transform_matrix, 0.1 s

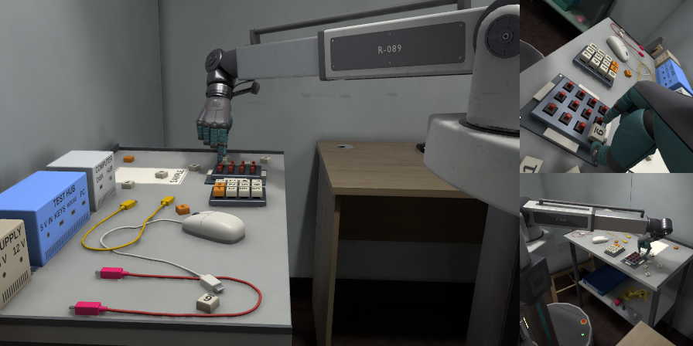R 382 -537 51, 0 0 -100, 38 92 0, 14, tips 15 24 121, 15 71 123, 7 34 81, -8 29 73, -18 31 64. Base. Camera 622 562 350, -28 -91 -29, -96 29 2
matrix: -0.924 0.384 -0.004 0.382 0.384 0.924 0.000 -0.537 0.004 -0.001 -1.000 0.051; gripper: 0.014; thumb: 0.015 0.024 0.121; index: 0.015 0.071 0.123; middle: 0.007 0.034 0.081; ring: -0.008 0.029 0.073; little: -0.018 0.031 0.064
base: 0.000 0.000 0.000

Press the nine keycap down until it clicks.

matrix: -0.923 0.383 -0.016 0.379 0.384 0.923 -0.032 -0.544 0.003 -0.035 -0.999 0.060; middle: 0.007 0.035 0.084; ring: -0.008 0.030 0.076; little: -0.018 0.032 0.070
